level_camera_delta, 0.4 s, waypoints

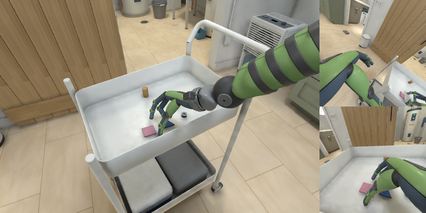R -31 451 391, -57 80 -19, -41 -7 91, 36, tips 15 4 146, 15 76 144, 6 34 81. L -224 250 79, 36 61 71, 93 -18 -32, 118, tips 15 27 141, 23 -110 144, 6 -110 144. Camera 1171, -3 69 72, 100 5 0

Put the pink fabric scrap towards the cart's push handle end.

R485506497499502502499t499500500i500500501m500499500 L500500500500500500500
